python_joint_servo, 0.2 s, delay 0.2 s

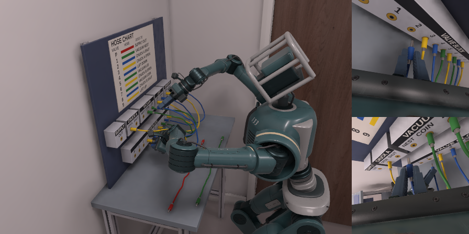R joints 122 32 -98 105 -102 53 -81, 537 -7 1095, 68 42 -59, 1 -82 -58, 13. L joints 106 34 -112 108 -132 42 -68, 567 40 912, 68 -39 -62, -1 -85 52, 13. Torso joints 282. Base. Camera 69 1068 1618, 32 -84 -44, -94 -33 -5
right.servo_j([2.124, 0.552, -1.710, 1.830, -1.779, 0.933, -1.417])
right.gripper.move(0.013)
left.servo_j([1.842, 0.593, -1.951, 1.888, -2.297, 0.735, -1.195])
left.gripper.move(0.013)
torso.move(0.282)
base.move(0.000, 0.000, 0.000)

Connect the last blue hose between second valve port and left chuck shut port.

right.gripper.move(0.000)
left.servo_j([1.842, 0.585, -1.960, 1.846, -2.266, 0.717, -1.228])
left.gripper.move(0.000)
